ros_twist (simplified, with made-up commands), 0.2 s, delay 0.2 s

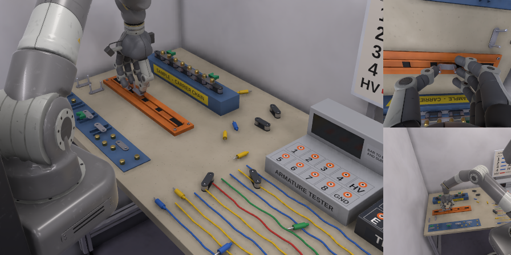R 638 337 864, 2 9 -100, 25 96 9, 40, tips 0 -31 176, 30 26 178, 0 32 179, -30 26 178. Camera -289 -621 1557, 65 52 -55, 61 -79 -3

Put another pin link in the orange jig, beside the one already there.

twist: {linear: {x: 0.001, y: 0.001, z: -0.022}, angular: {x: 0.00, y: 0.00, z: 0.00}}
gripper: {position: 0.025}
thumb: {thumb_x: 0.000, thumb_y: 0.000, thumb_z: 0.000}
index: {index_x: 0.000, index_y: 0.000, index_z: 0.000}
middle: {middle_x: 0.000, middle_y: 0.000, middle_z: 0.000}
ring: {ring_x: 0.000, ring_y: 0.000, ring_z: 0.000}
